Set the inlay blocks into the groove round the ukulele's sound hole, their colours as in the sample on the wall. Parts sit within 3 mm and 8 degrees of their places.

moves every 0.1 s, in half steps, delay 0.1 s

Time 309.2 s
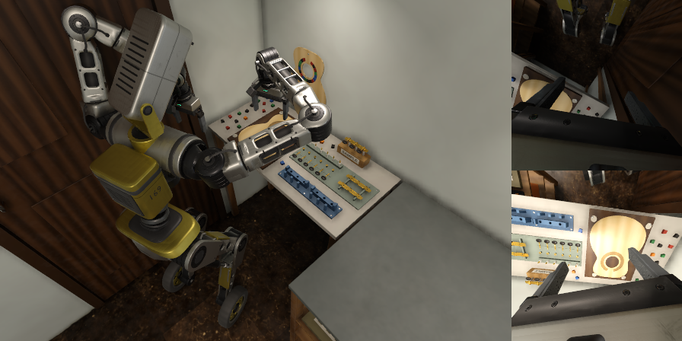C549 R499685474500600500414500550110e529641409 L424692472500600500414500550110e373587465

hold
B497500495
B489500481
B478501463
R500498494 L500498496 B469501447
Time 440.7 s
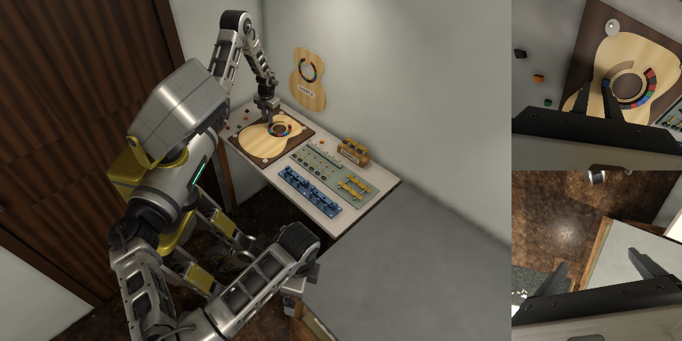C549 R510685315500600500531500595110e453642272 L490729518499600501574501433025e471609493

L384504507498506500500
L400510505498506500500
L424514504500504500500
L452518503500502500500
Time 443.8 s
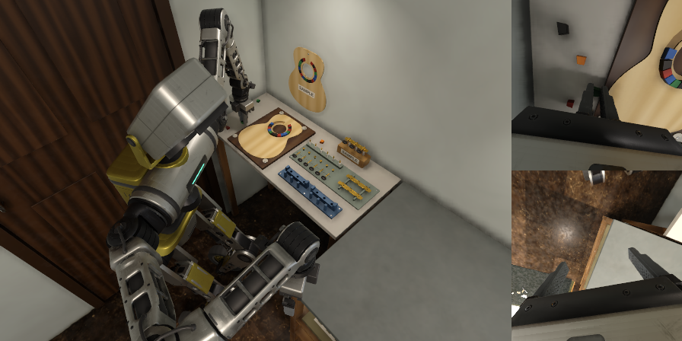C549 R510685315500600500531500595110e453642272 L474731521499600502565503424013e465609495

L626490497506522504500
L608498497504518502500
L582504496504514502500
L550510499
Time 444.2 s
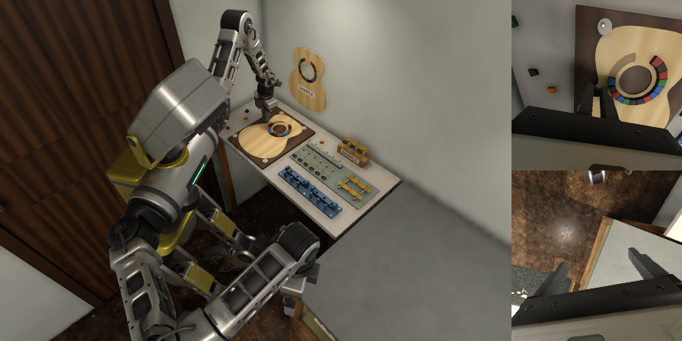C549 R510685315500600500531500595110e453642272 L498729520496600506554508416013e480611491

L526514501500504500500
L510510500
hold
L500500500
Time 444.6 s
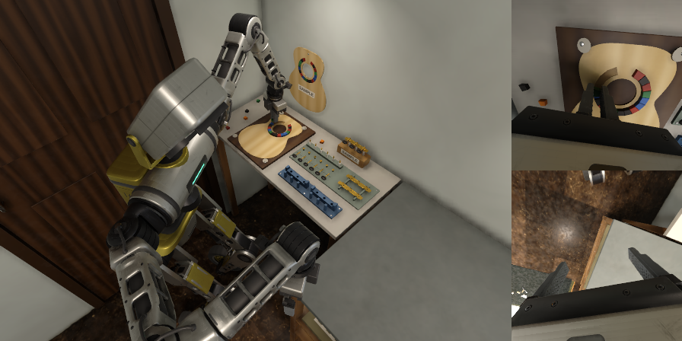C549 R510685315500600500531500595110e453642272 L503732520495600507551508414013e483613491

hold
hold
L500508500
L500518502
L500518502
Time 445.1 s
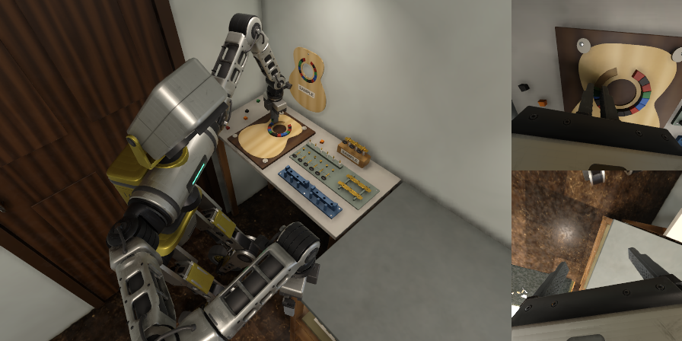C549 R510685315500600500531500595110e453642272 L503733520495600507551508415013e483614492

L500512500
L502504496
L502502494
L502502494498500498500
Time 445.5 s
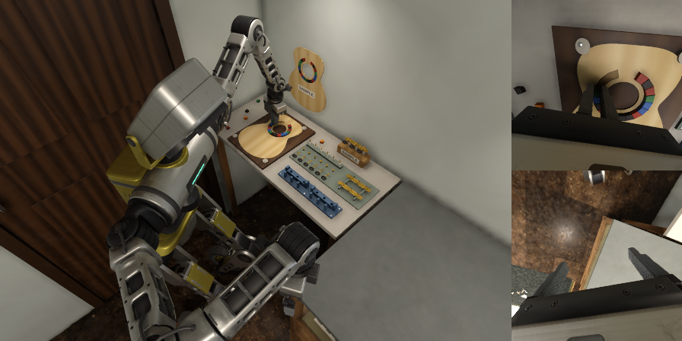C549 R510685315500600500531500595110e453642272 L503735520496600507551509415013e484615492

L502504496494500498500
L500504500490500494500
L498504502488500492500
L498504502
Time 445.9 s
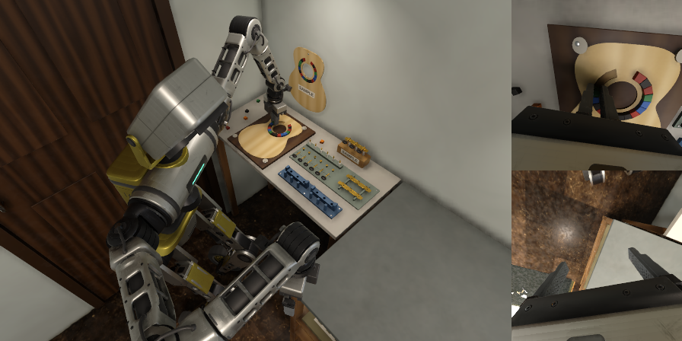C549 R510685315500600500531500595110e453642272 L503735519499600502551503414013e479616496

hold
hold
hold
L500502500500500500512
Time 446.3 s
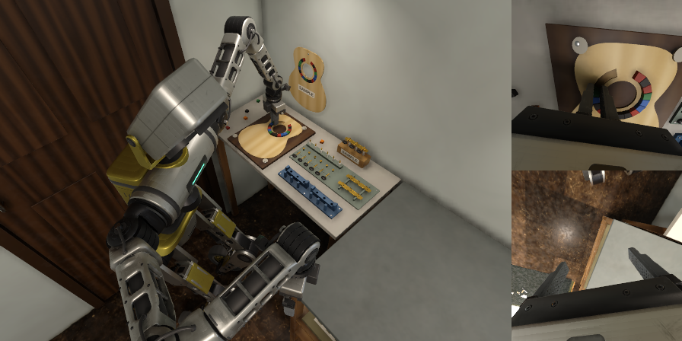C549 R510685315500600500531500595110e453642272 L503735520500600500551500414013e478616497

L500500500
hold
hold
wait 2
L500486500
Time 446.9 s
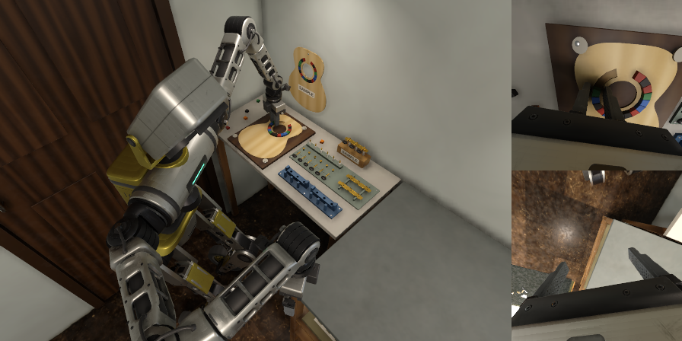C549 R510685315500600500531500595110e453642272 L503735520500600500551500414025e478616497

L498472502500502500500
L492470512500508500500
L485478528500518502500
L475484557500538502500
